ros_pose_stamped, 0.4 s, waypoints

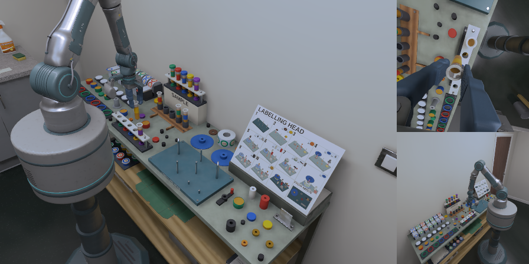R 404 125 1087, 1 0 -100, -100 5 -1, 29. Base. Camera -286 -1028 1902, 57 56 -60, 71 -70 2
pose: {position: {x: 0.4041, y: 0.1254, z: 1.0873}, orientation: {x: -0.688, y: 0.725, z: -0.004, w: 0.002}}
gripper: {position: 0.0290}
base: {forward: 0.0000, left: 0.0000, turn_left: 0.000}

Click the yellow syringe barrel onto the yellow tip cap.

pose: {position: {x: 0.3808, y: 0.1223, z: 1.0592}, orientation: {x: -0.689, y: 0.725, z: 0.001, w: -0.001}}
gripper: {position: 0.0194}
base: {forward: 0.0002, left: -0.0007, turn_left: 0.000}
